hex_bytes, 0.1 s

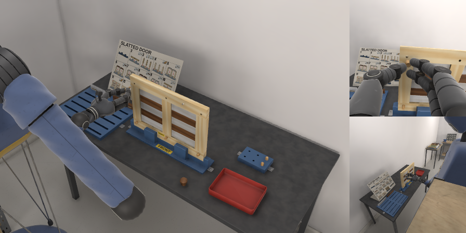R -223 1050 1429, 61 2 79, 79 -1 -61, 2, tips 0 -14 176, 15 14 178, -15 7 176. Base. Camera 1331, 0 64 77, 100 0 0

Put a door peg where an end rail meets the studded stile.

80A80582D800800800FFF800800800800800800800800800800800800
